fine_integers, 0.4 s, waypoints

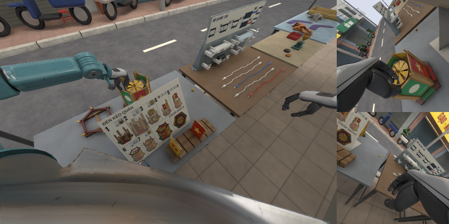R 520 -430 238, 3 -1 -100, 81 59 2, 21, tips 15 29 124, 24 65 125, 6 65 125. L 489 379 215, 6 19 -98, -97 25 -1, 20, tips 15 -29 125, 24 -64 126, 6 -64 126. Base. Head 15 56. Camera 108 18 647, 54 15 -83, 26 -97 0
52015,-42994,23775,14133,27689,163,2128,1496,2860,12398,2396,6486,12504,593,6489,12497,48885,37926,21473,-18242,23452,1748,1956,1490,-2936,12505,2389,-6366,12571,633,-6419,12574,0,0,0,2632,9779

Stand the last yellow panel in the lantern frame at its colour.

52015,-42995,23775,14133,27689,162,2204,1506,2856,12404,2399,6492,12502,589,6495,12495,48838,37834,21856,-18081,23569,1733,2017,1497,-2846,12510,2388,-6381,12571,630,-6436,12572,1,2,1,2612,9779
